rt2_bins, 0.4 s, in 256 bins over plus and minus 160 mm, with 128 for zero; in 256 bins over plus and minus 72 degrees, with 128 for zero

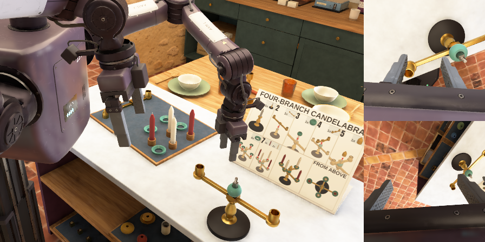R 298 -116 494, 20 0 -98, 0 100 0, 110. L 508 210 226, 2 1 -100, 44 -90 0, 56. Base. Camera 446 -691 866, -8 85 -52, 99 13 6

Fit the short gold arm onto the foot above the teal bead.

0 128 129 128 128 128 128 0 102 200 126 130 124 134 124 128 128 128
